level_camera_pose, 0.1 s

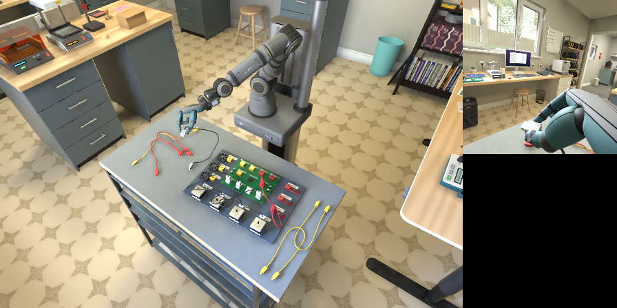R -211 697 775, -25 73 -64, -97 -23 12, 5, tips 13 28 104, 13 54 106, 5 38 53. Base. Camera 1758, -4 73 68, 100 5 0
R447674444475573436403477512005t500500500i500500500m500500500 B500500500

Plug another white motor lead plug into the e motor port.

R443675444473574438407464499000t501508497i501491498
